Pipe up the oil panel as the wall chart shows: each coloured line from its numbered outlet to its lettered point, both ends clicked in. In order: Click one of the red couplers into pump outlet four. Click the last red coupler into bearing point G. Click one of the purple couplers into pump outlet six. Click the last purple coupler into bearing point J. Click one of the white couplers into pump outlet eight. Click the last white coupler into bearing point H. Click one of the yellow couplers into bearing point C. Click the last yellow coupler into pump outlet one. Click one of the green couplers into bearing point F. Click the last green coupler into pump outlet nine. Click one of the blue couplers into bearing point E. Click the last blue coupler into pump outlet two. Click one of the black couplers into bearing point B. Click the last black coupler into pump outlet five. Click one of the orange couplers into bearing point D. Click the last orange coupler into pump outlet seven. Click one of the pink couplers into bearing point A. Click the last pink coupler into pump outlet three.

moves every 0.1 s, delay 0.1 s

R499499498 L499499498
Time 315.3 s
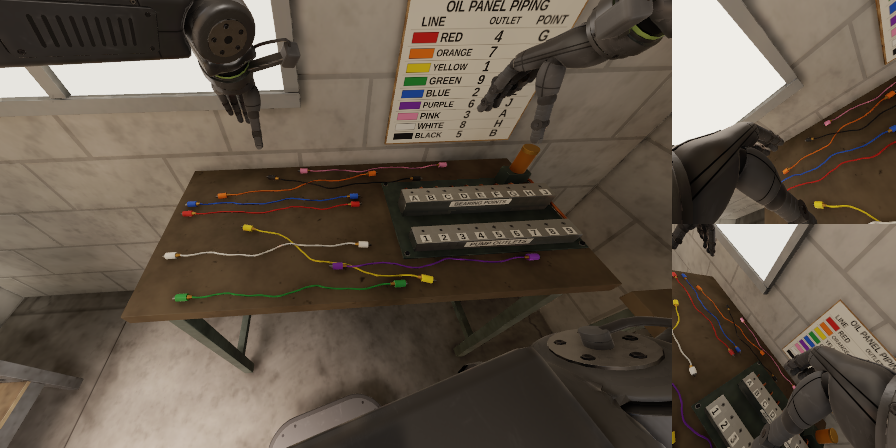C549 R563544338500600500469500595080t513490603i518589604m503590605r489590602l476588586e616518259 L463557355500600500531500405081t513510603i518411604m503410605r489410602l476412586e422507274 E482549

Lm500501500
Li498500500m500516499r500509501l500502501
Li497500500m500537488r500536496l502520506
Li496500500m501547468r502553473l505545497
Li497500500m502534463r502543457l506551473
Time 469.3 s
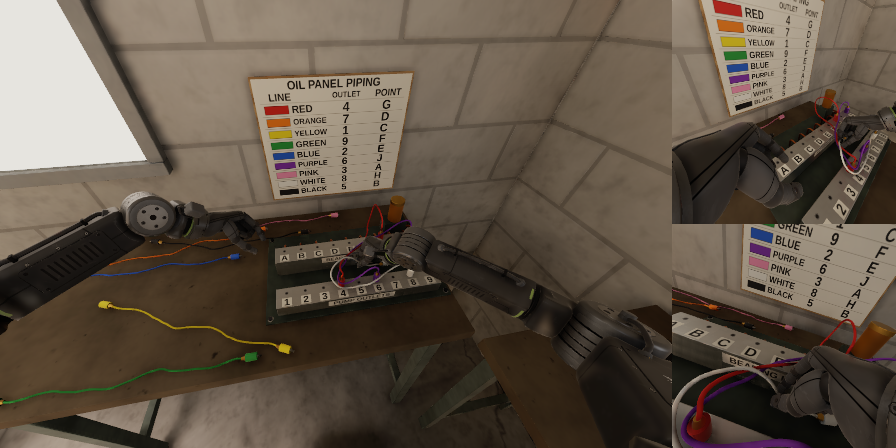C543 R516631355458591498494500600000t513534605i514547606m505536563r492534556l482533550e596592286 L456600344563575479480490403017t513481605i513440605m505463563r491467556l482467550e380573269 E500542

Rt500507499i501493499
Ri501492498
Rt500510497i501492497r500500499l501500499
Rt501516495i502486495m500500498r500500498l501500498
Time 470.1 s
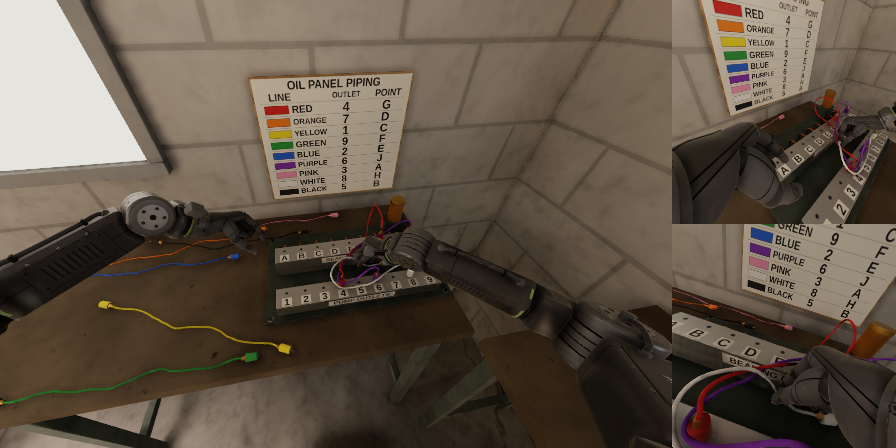C543 R516631355458591498494500600000t513537605i513547606m505537560r492534553l483533548e596592286 L456600344563575479480490403017t513481605i513440605m505463563r491467556l482467550e380573269 E500542

Rm500500497r500500498l500500498
Rt502521492r500500498l500500498
Rm500500497r500500498l500500498
R500498499r500500498l500500498
R501491499m500500498r500500498l500501498
R502483499m500500498r500501498
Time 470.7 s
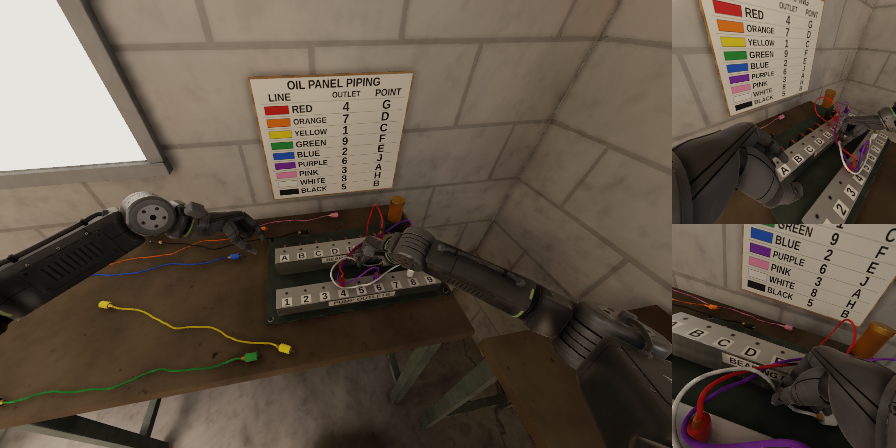C543 R516631355458591498494500600000t513536605i513546606m505537556r492533549l482533544e596592286 L456600344563575479480490403017t513481605i513440605m505463563r491467556l482467550e380573269 E500542

R503473499m500500498e504486506
R503467499m500500498l500501499
R504464498r500501499
R504463497
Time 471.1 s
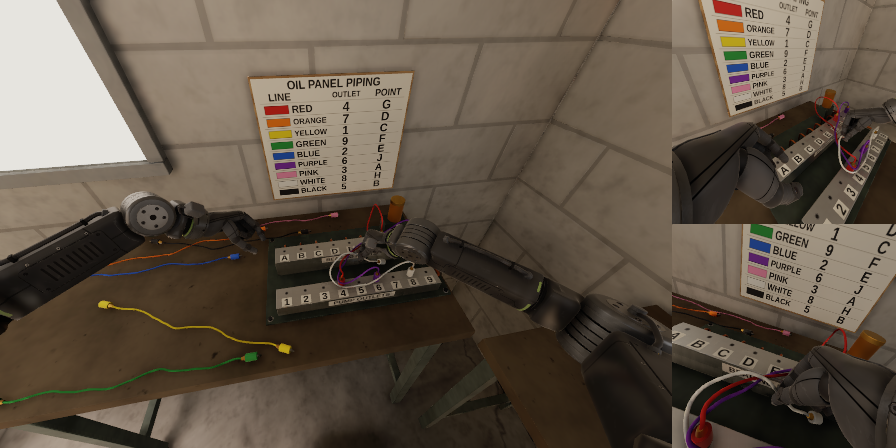C543 R517622355458591498494500600000t513536605i513546606m505538554r492534548l482534543e598587288 L456600344563575479480490403017t513481605i513440605m505463563r491467556l482467550e380573269 E500542

R504462496500501500500l500501500
R504462496r499501499
R505463495500501501500
R506464493
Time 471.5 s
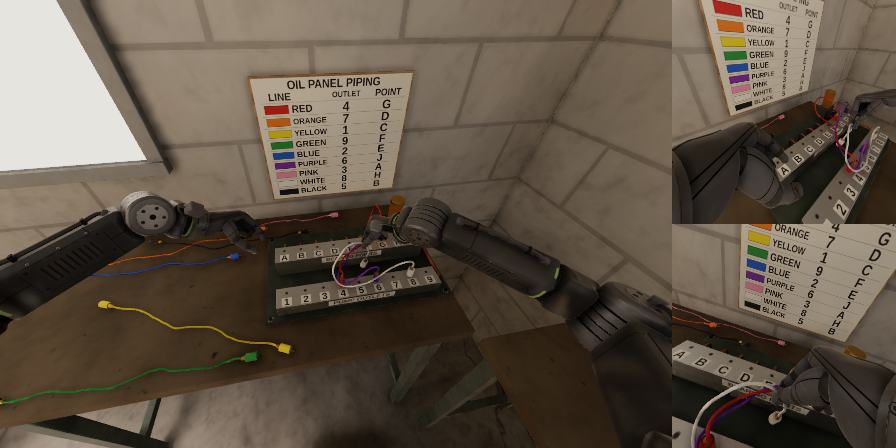C543 R518609355458591498495500600000t513536605i513546606m505538553r492535547l482535543e600582289 L456600344563575479480490403017t513481605i513440605m505463563r491467556l482467550e380573269 E500542

R508465489499501502500r500501500
R510467485499502502500
R512472479500502503500e515486491
R513478474500502503500
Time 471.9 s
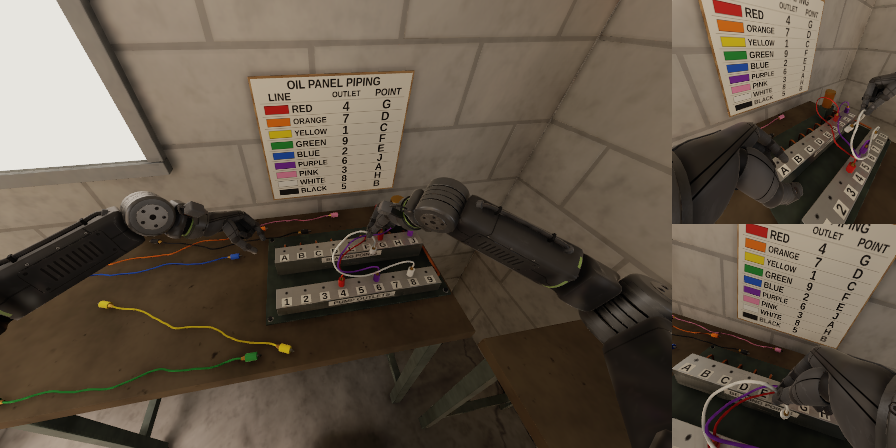C543 R520598351456590499497500600000t513536605i513546606m505538553r491536547l482535543e604578288 L456600344563574479480490403017t513481605i513440605m505463563r491467556l482467550e380573269 E500542

R515485470500503504500
R516491467500503504500
R517497466500503504500
R518501466500503504500
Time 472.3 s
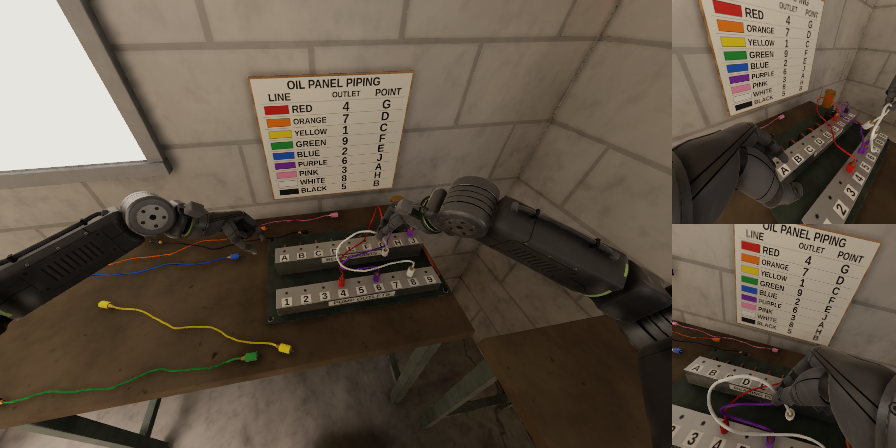C542 R525593342452588501500499600000t513536605i513546606m505538553r491536547l482535543e611576280 L456600344563574479480490403017t513481605i513440605m505463563r491467556l482467550e380573269 E500542

R518507467499503504500
R517511468499503504500
R516516470499503504500
R514521472500503504500
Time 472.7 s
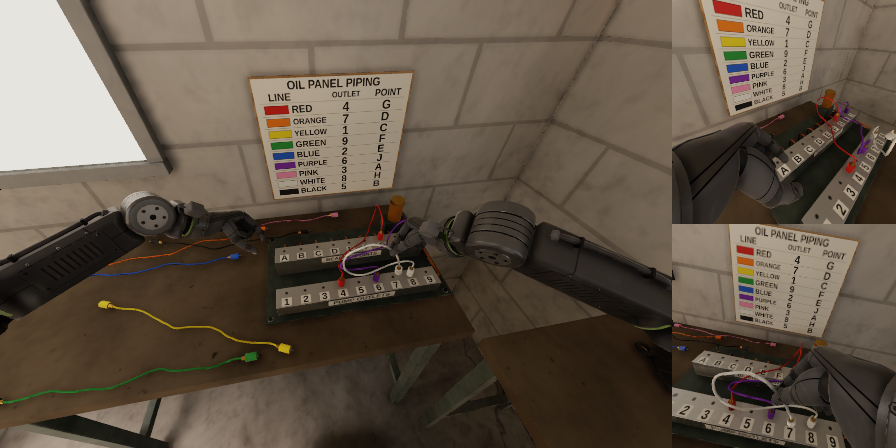C542 R531595331448585502504500600000t513536605i513546606m505538553r491536547l482535543e619575269 L456600344563575479480490403017t513481605i513440605m505463563r491467556l482467550e380573269 E500542

R513526476500503504500
R511528480500502504500
R509528484500502503500
R506524489500501502500
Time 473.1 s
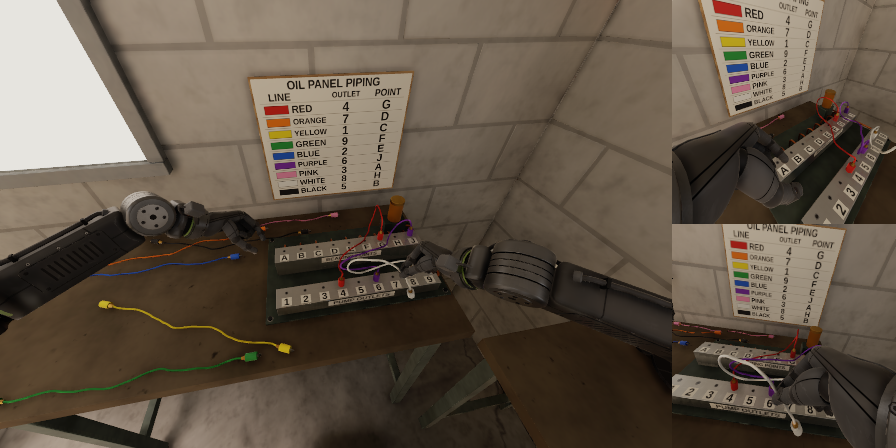C542 R535604324444583504508500600000t513536605i513546606m505538553r491536547l482535543e623574259 L456600344563575479480490403017t513481605i513440605m505463563r491467556l482467550e380573269 E500542

R504516493
hold
hold
hold
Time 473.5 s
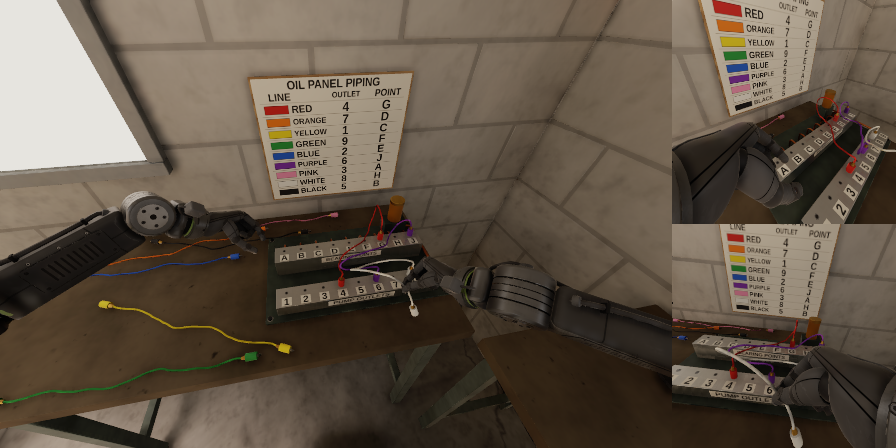C542 R536609322443582505508500600000t513536605i513546606m505538553r491536547l482535543e624574256 L456600344563575479480490403017t513481605i513440605m505463563r491467556l482467550e380573269 E500542

hold
hold
hold
hold
